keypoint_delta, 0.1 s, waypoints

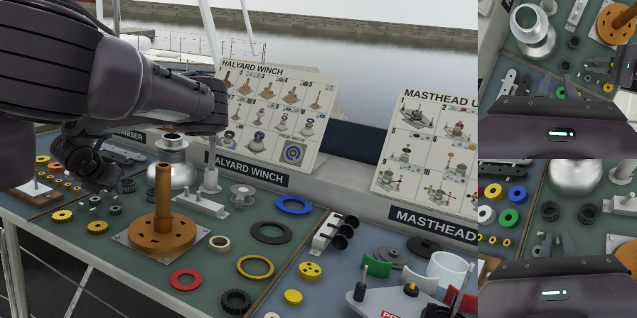R -286 453 877, 19 72 67, 96 0 -27, 19. L -318 317 1005, 41 91 -7, -18 0 -98, 25. Base. Camera 501, 3 37 93, 100 -8 0

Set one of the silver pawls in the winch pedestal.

R499511500 B500500500
